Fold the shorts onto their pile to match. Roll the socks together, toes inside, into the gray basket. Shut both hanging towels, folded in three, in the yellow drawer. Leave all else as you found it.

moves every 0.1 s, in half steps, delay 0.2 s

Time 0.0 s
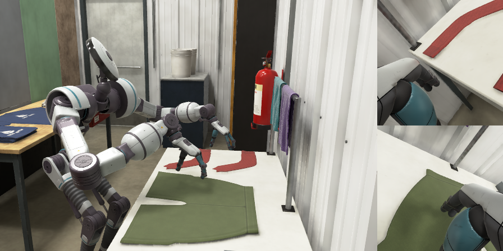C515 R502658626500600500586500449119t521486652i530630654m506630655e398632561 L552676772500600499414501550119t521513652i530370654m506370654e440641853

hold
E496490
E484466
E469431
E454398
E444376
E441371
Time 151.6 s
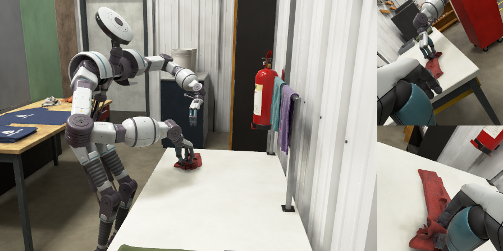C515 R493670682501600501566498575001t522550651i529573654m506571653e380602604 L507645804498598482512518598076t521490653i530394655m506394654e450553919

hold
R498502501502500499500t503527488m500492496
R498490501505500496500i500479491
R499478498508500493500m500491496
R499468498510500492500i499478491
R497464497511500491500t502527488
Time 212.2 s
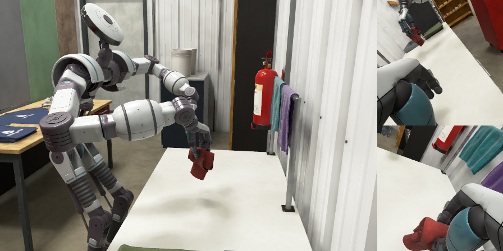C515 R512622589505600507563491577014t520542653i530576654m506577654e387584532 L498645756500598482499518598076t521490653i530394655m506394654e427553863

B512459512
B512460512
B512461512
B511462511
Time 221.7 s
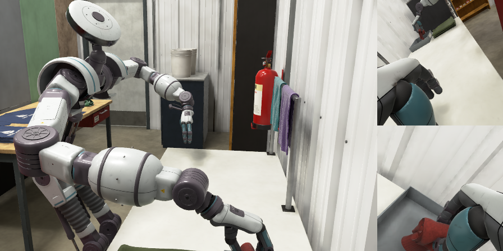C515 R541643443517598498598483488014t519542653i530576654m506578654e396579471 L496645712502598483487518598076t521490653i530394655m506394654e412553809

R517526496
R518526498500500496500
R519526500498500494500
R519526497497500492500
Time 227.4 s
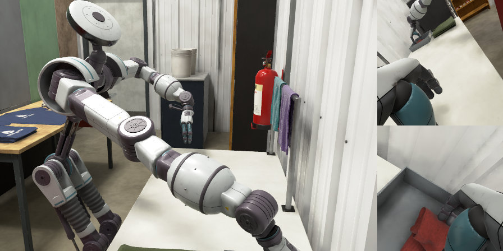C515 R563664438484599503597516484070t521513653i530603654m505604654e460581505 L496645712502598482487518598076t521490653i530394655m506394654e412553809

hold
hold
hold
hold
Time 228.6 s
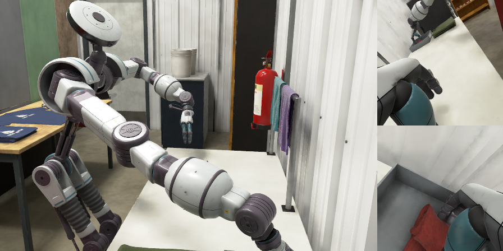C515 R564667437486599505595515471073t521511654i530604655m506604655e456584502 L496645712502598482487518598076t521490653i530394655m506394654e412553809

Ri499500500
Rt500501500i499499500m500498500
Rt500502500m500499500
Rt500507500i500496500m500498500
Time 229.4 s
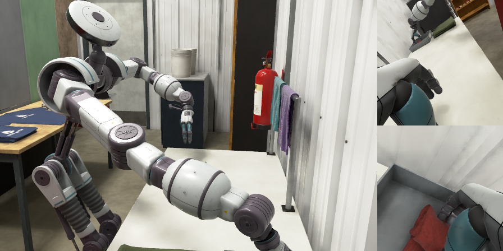C515 R564668437486599505594515468066t522516653i530602655m506602654e453585500 L496645712502598483487518598076t521490653i530394655m506394654e412553809

Rt501513499i500491499m500494500
Rt500507499i500494499m500494500
Rt499502500i500496500m500495500
Rt499499500i500498500m500497500
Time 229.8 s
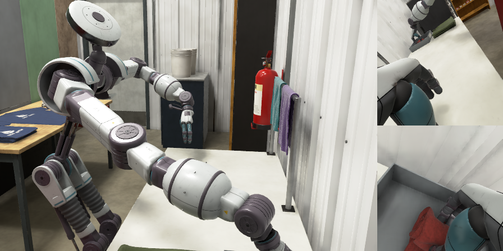C515 R564668437486599505594515468044t522529652i530592654m506595654e454585500 L496645712502598483487518598076t521490653i530394655m506394654e412553809

Rt500495500i500501500m500501500
Rt500492501i500505501m500504501
Rt500492501i500505501
Rm500503500
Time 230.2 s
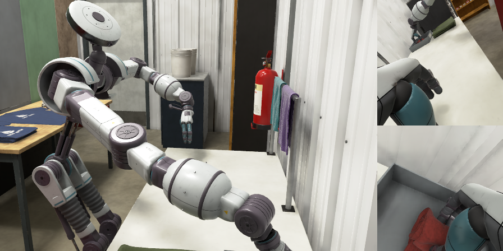C515 R564668437486599505594515468045t522527652i530591654m506593654e454585500 L496645712502598483487518598076t521490653i530394655m506394654e412553809

Rm500502500
Rm500502500
hold
Rt500501500i500498500
Rt500506499i500496499m500498500
R500502500t500511499i500493499m500496500
Rt501514498i500491498m500495499
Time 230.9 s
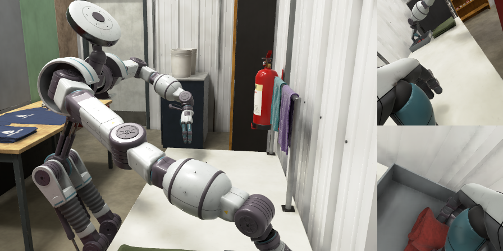C515 R564668437486599505594515468055t522520653i530595655m506597654e454585500 L496645712502598483487518598076t521490653i530394655m506394654e412553809

Rt501512498i500491499m500495499
Rt500509498i500493499m500495499
Rt500507499i500494500m500496500
Rm500496500
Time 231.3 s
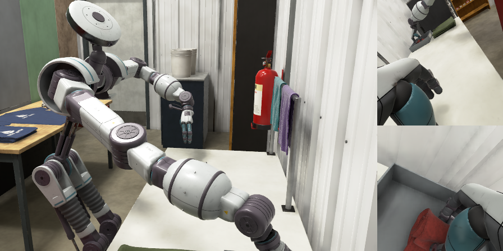C515 R564668437486599505594515468035t522534652i530586653m506592654e454585501 L496645712502598483487518598076t521490653i530394655m506394654e412553809

R502502499t500505500i500495500m500496500
Rt500505499i500495499m500496500
Rt500506499i500494499m500495500
Rt500507499i500494499
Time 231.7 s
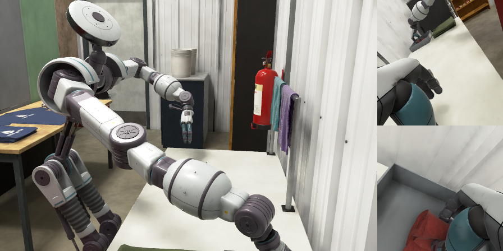C515 R564668437486599505594515468025t522539651i530581654m506587653e454585501 L496645712502598483487518598076t521490653i530394655m506394654e412553809

Rm500496499
Rt500507499i500494499
R500502500t500507498m500496499
Rt500508498i500493498
Rm500496500
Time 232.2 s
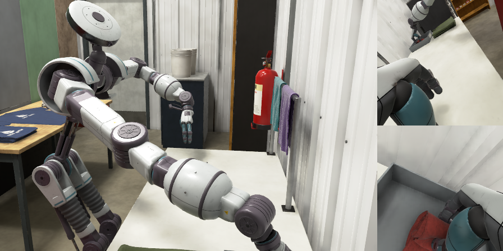C515 R564668437486599505594515468018t522541652i530578654m506582653e455585502 L496645712502598483487518598076t521490653i530394655m506394654e412553809

R500502500
hold
Rt500508498
R499500498498500497500i500493498
R496498500495500489500
R489496502495500482500t500509498m500497499
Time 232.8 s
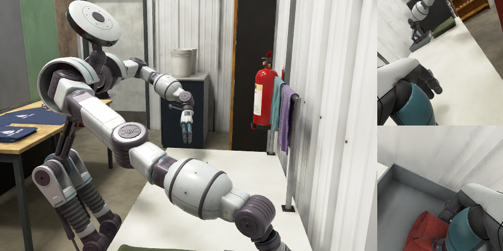C515 R564668437486599505594515468016t522542652i530577653m505580654e455585502 L496645712502598483487518598076t521490653i530394655m506394654e412553809

R486496504495500477500
R486494504493500474500
R485494507492500472500i500493498m501497499
R485494507492498472500
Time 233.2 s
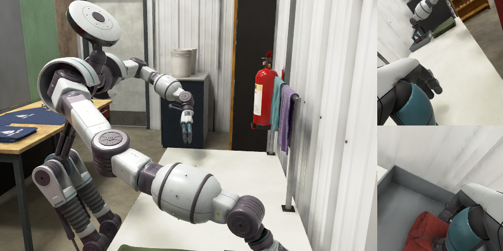C515 R563667437496600501595504468015t522543652i530577653m505580654e439588491 L496645712502598482487518598076t521490653i530394655m506394654e412553809

R487496506493498474500
R486496504494500473500
R486498504493500471500i499492498m500497499
R486498504492500472500
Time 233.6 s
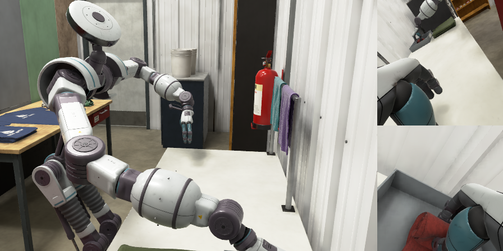C515 R561666438514599495594485468015t522543652i530577654m506579654e423590482 L496645712502598482487518598076t521490653i530394655m506394654e412553809

R487500506492500472500
R487500506492500472500t501509498
R489504509493498474500m500497499
R490504506492498472500m500496499
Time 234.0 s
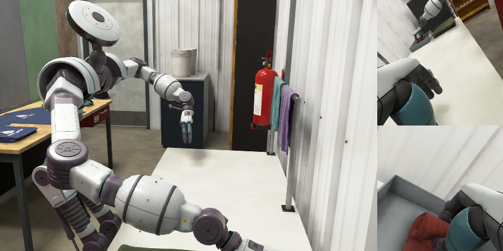C515 R559665439533594489589465469014t522543652i529576654m506579654e411592479 L496645712502598482487518598076t521490653i530394655m506394654e412553809

R492502505490498473500i500491498
R488506503490500473500
R490502499493502481500t501509497m500496499
hold
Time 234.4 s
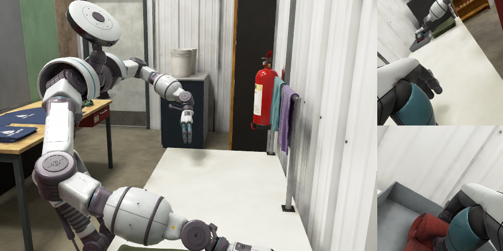C515 R558666440550585484581448473014t522544652i529577654m506579654e402604481 L496645712502598482487518598076t521490653i530394655m506394654e412553809

Rt501510497i500491497
hold
hold
hold
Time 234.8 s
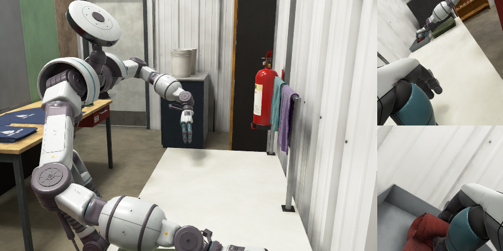C515 R557665440556581481576441474013t522544652i530576655m506578654e398613485 L496645712502598482488518598076t521490653i530394655m506394654e412553809

hold
hold
R501498502503500505500
R498496501505500511500t500506499i500493498m500497499
R497492499504500514500t500498500i500499499m500500499
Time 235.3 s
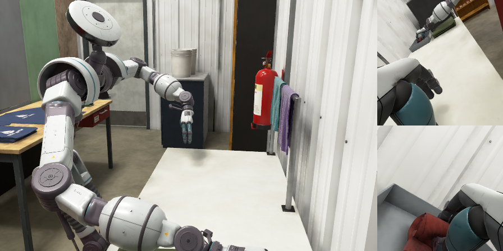C515 R557666440556581481576441474013t522544652i530576654m506578654e399614486 L496645712502598483487518598076t521490653i530394655m506394654e412553809

R493496500505498516500t499494501i500502500m500501500
R494496502506500517500t499491501i500506500m500505500
R493494500507500519500t499495501i500504500m500502501e515426471
R491496504506500517500t500493500i499506500m500504500
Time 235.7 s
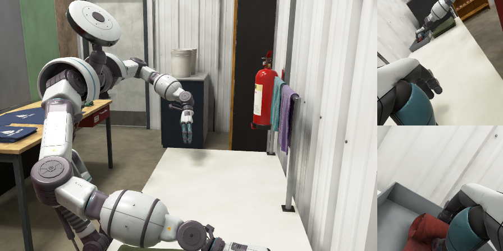C515 R556665440549586484581448472019t522539653i530578654m506579654e400605481 L496645712502598483487518598076t521490653i530394655m506394654e412553809

R487492499505500516500t500496500i500502500m500501500
R486496504505500516500t500495500i500503500m500504500
R489492502505500516500t501500500i500501500m500502500
R489494505506500517500t500498500i500504500m500504500
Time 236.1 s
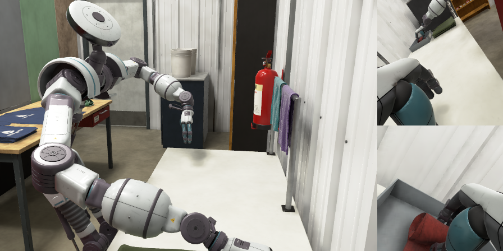C515 R554665441539591488586459470033t521531653i530584655m506583654e402593477 L496645712502598483488518598076t521490653i530394655m506394654e412553809

R486494504507500519500t501500500i500501500m500501500
R486494504506500520500t500496500i500504500m500504500
R487496506506498520500e512476497
R487498506509500521500i500503500m500503500
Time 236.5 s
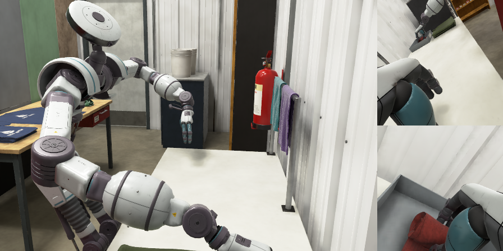C515 R551663441528596491590471469038t521529653i530587655m506587654e404587475 L496645712502598483487518598076t521490653i530394655m506394654e412553809

R488496503508500521500i500501500m500501500
R489500505507500522500
R489500505507500522500
R489502505507500519500
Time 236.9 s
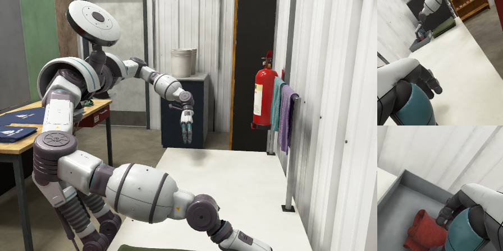C515 R548663443516599496593483468044t521526653i530590655m506590654e406584474 L496645712502598483487518598076t521490653i530394655m506394654e412553809

R489504502505500516500
hold
R498500501
hold
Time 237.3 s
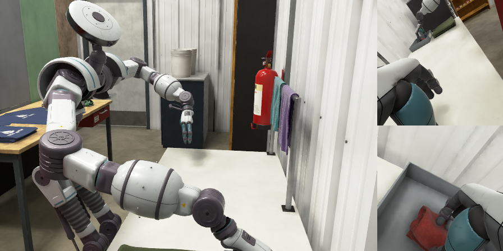C515 R545663444501600501595499468044t521526653i530590655m506590655e410583475 L496645712502598483487518598076t521490653i530394655m506394654e412553809

hold
hold
R498484501498500497500t500498500i500502500m500502500
R497468502496500491500t500494500i500505500m500506500
R495452503495498484500t500492500i500507500m500508500
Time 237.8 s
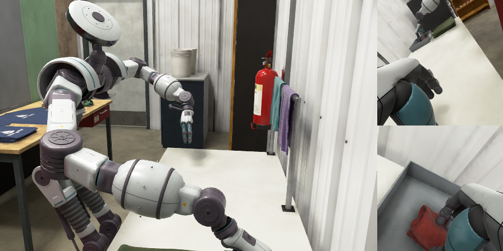C515 R544663444500600501595500468045t521526653i530590655m506590655e410583475 L496645712502598483487518598076t521490653i530394655m506394654e412553809

R492448505494496480500t500494500
R490446514494494480500
R487450520495492482500
R487460525496492483500
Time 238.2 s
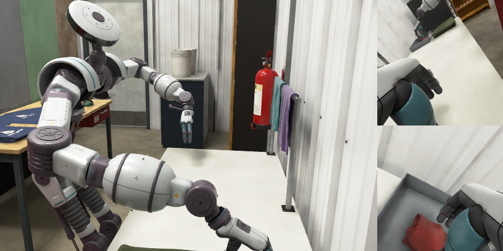C515 R544654445512599497594488470059t521518653i530597655m505598655e403580473 L496645712502598482487518598076t521490653i530394655m506394654e412553809

R489468524497492488500
R494484516499496491500
R499492506501498497500
hold
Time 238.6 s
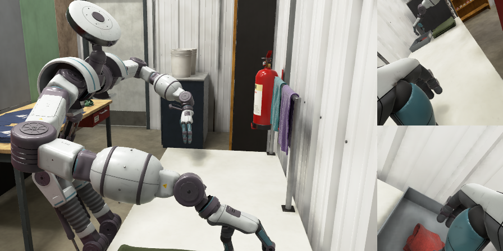C515 R542646449522597494594477475060t521518653i530598655m505599655e394575470 L496645712502598482487518598076t521490653i530394655m506394654e412553809

hold
R500502500500500500500
hold
hold
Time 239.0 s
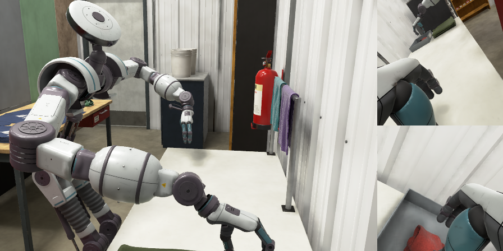C515 R542646449523597495594477475060t521518653i530598655m505599655e393575470 L496645712502598483487518598076t521490653i530394655m506394654e412553809

R494490516499498498500 L510488494497496499500t500496500i500504500m500503500
R487480535500498496500 L523478488496490498500t500495500i500505500m500505500
R482472547500496496500 L528470484496486498500t500495500i500505500m500505500
R484472549500496496500 L528470484496486498500t500495500i500505500m500505500
R484470549500496496500 L529470482494488499500t500497500i500502500m500501500
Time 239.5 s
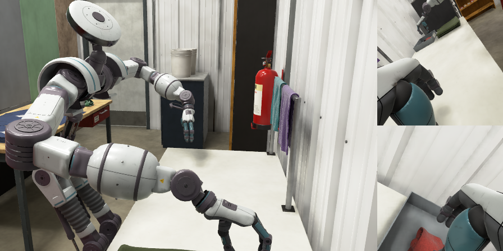C515 R540643453524597494594475476060t521518653i530598655m505599655e391573469 L499642710504598481483519597068t521487653i530398655m506397654e412553809

R485472550500496496500 L529470482493488497500t500489500i500507500m500503500
R485472550500496496500 L531468482495486496500t500499500i500501500m500502500
R484468553500494496500 L533466481495484496500t500495500i500504500m500503500
R483466556500494496500 L534464478493484497500t500504500i500498500m500501500
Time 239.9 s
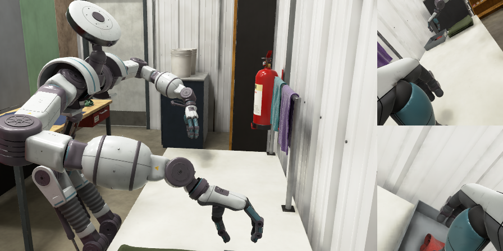C515 R537637463528596494594472479060t521518653i530598655m505599655e385570468 L504636707507597478475523594056t521479653i530404655m506401654e413553809

R486466559500494496500 L533464477493484497500
R488466562500494493500 L535462477493482497500m500499500
R489462564500494493500 L537460476493482497500
R488460567500494493500 L540458474492480495500
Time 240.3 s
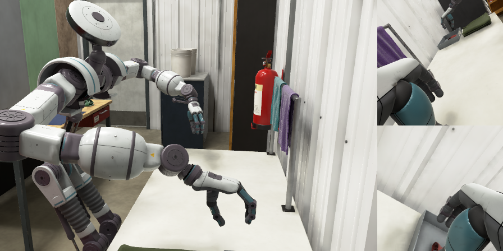C515 R534630475532595494593468483060t521518653i530598655m505599655e380566467 L511628702511596475465527590058t521482653i530403655m506402654e414554809

R490458570498494494500 L541456471492480495500
R494456573498494494500 L543454470492480495500
R500454574498494494500e502490499 L544452469492478495500
R504452576499496491500 L545450466492478495500
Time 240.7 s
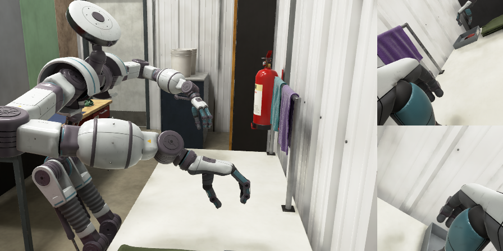C515 R532622489537593495592463487060t521518653i530598655m505599655e377564467 L520620697516595472454532582060t521482653i530402655m506402654e417555808

R506450579501496490500 L546448464491478494500
R507450586501498490500 L546446464493478493500
R511444588499500491500 L546444464494478490500
R513440591498500489500 L546440461492478488500
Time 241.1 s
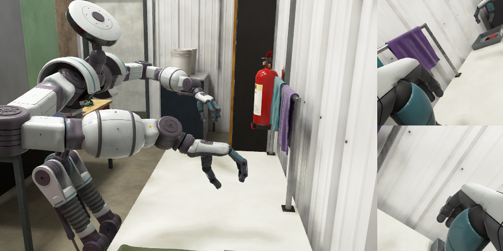C515 R533612504542590495590457489060t521518653i530598655m505599655e379563467 L529609690524592470443538573060t521482653i530402655m506402654e423557807

R514440593500500488500 L545438459492478488500
R518438595500498488500 L546438456492478488500
R521440596500498488500e564532511 L545436455494478487500e554514477
R523440595497500488500e575532516 L544436453494478487500
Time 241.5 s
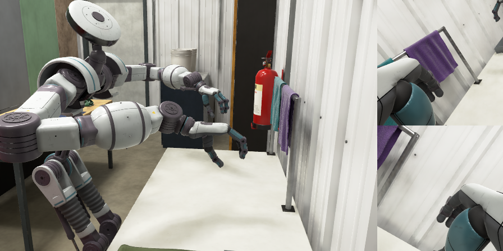C515 R536599523549587494586450489060t521518653i530598655m505599655e386568468 L539597682534589470436546561060t521482653i530402655m506402654e430560804

R522438593499500487500 L544436453492478488500
R523440592500500488500 L545440455494478490500
R524442589500500488500 L546440456494478490500
R525444586498500489500 L547442455492478488500
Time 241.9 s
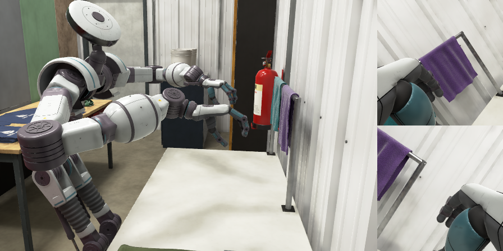C515 R541587542556582494582443490060t521518653i530598655m505599655e400575471 L548583672545585471431553549060t521482653i530402655m506402654e442563799

R526446581498500489500e588524537 L546448456494478487500
R528452577498500489500e584518539 L546452456495480489500
R528454573500500488500e580516539 L545456459495480489500
R526458566500500488500e574516541 L547460463494480490500
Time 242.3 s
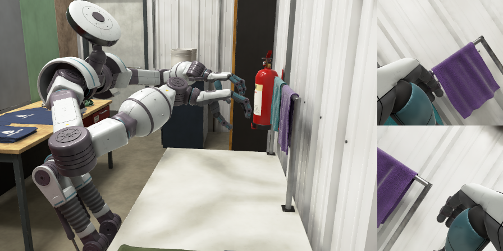C515 R546575559562578493577437491060t521518653i530598655m505599655e418581478 L557572664555580475429560536060t521482653i530402655m506402654e457568790

R527464561498500489500e568514540 L548466464494482490500
R529464557498500489500 L549468466496484491500
R533470552499498491500 L549476469499486491500e552508448
R539470546500498493500 L547478470499488491500
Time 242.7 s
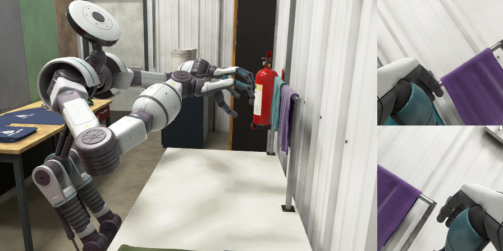C515 R552566572568573492572432491060t521518653i530598655m505599655e433584486 L567563656563575479429566524060t521482653i530402655m506402654e470572779

R546472539500500493500 L548476471499490491500
R551476539500500493500 L548480474498492494500
R555478534497500492500e549498540 L549482476498492494500
R557478530497500492500e545494537 L547484477499492491500
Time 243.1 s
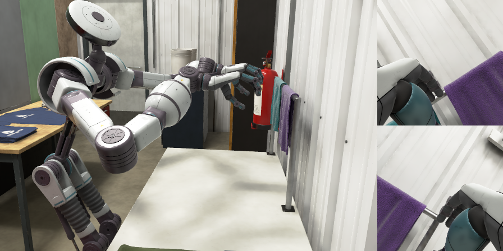C515 R561561581571570492569428491060t521518653i530598655m505599655e445586494 L577558650568571483431570517060t521482653i530402655m506402654e480574769

R559480526500500493500e543496537 L545484478499492491500
R558480524500500493500e540498536 L544486479498494494500
R557484523e537498536 L542486480498494494500
R557484523498500494500e534496535 L540490481498494494500
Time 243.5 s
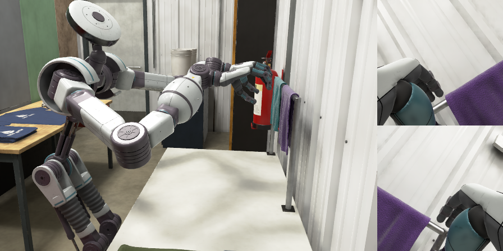C515 R573556587574566491566425492060t521518653i530598655m505599655e455585502 L587555646572568486433573513060t521482653i530402655m506402654e487575760

R556484521500500493500 L540490481498494494500
R555486519 L541492483500494496500e522498464
R550488515500498496500 L538492485500494496500e520498468
R531492508500500496500 L524494489500496496500e513498480
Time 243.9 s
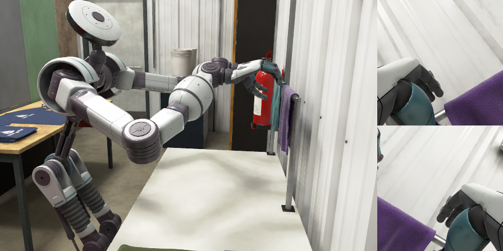C515 R584553592576564491563423492060t521518653i530598655m505599655e463584510 L596552642574566489435575510060t521482653i530402655m506402654e491576752

R512496504 L508498495
hold
hold
hold
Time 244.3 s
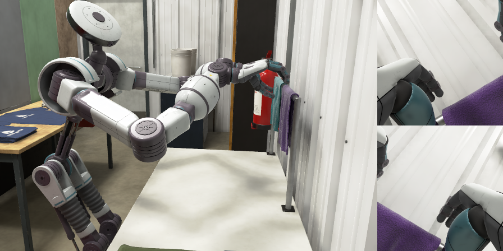C515 R590552593578562491562422492060t521518653i530598655m505599655e467584514 L600552640576564490436577508060t521482653i530402655m506402654e494575748

R513506494t500504500i500496500m500496500 L509508496t500496500i500503500m500503500
R527508490501500502500t500505500i500498500m500499500 L518514491i500502500m500501500
R539514487t501511499i500495499m500497499 L526522488t501488499i500507499m500503499
R545518488499500503500t500501500i500499500m500498500e508494509 L531524489t500499500i500502500m500502500
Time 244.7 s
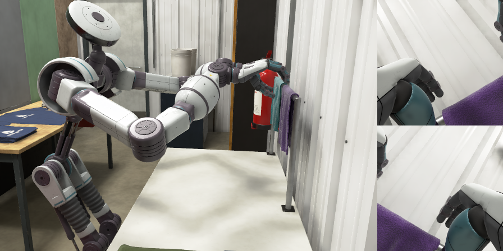C515 R591552593578562491562422492056t521520653i530596655m506597655e467584514 L601552640576564490436577508056t522481653i530404655m506403654e494576747

R546524490499500503500 L534526495t500496500i500504500m500503500
R542524495 L533524496t499504501i500498501m500501501
R534528497501500502500 L527524497
R527524497 L522520498i500498500
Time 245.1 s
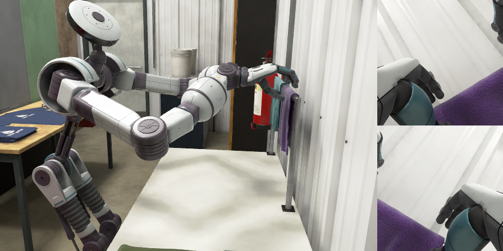C515 R600555590576564491563423492051t521523653i530594655m506595654e468583516 L607557638576564490436577508047t522475653i530408654m506406654e496578744

R515512498 L512510500t500501500
R504506500
hold
hold
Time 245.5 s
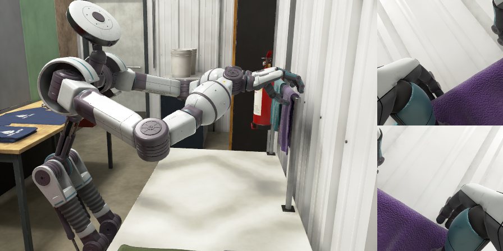C515 R605560590576564491564424492052t521522653i530594655m506594655e470585518 L611560637576564490436577508051t521478654i530406655m506406655e496580742

hold
hold
R502504499t500501500i500498500m500498500 L502496499t500497500i500502500m500502500
R502504499t500505500i500495500m500495500 L502492499t500494500i500505500m500505500
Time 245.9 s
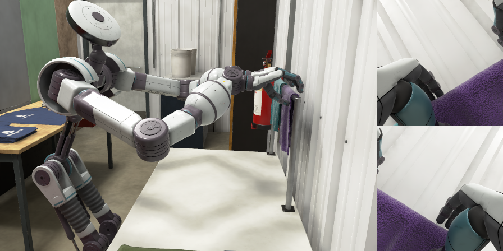C515 R604559590576564491564423492052t521522653i530594655m506594655e469585518 L611560638576564490436577508052t521478654i530406655m506406655e496580742

R502504499i500495500m500495500 L502490499i500505500m500505500
Rt500505500i500495500m500495500 Lt500495500i500505500m500506500
Rt500504500i500495500m500495500 L500500500t500495500i500505500m500505500
Rt500504500i500495500m500495500 Lt500495500i500505500m500506500
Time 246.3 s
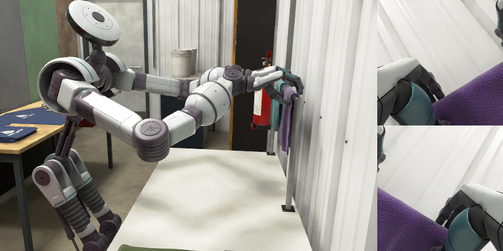C515 R605560590576564491564423492043t521526653i530589655m506590654e469586519 L611559637576564490436577508042t521473654i530411655m506411655e496579742

Rt500504500i500495500m500495500 Lt500495500i500505500m500506500
Rt500505500i500495500m500495500 Lt500494500i500505500m500506500
Rt500505500i500494500m500495500 Lt500494500i500505500m500506500
Rt500505500i500494500m500494500 Lt500494499i500506500m500506499
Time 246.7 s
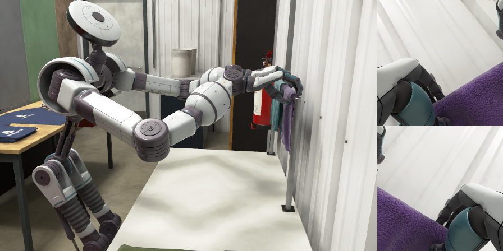C515 R605560590576564491564423492033t521531653i530584655m506584655e469586519 L611559637576564490436577508030t522467654i530417655m506417655e496579742

Rt500505499i500493499m500494499 Lt500493499i500506500m500504499
Rt500506500i500497499m500498499 Lt500496499i500508499m500502499
Lt500493498i500506498m500504498
Rt500504499i500494499m500496499 Lt500489497i500509497m500507498
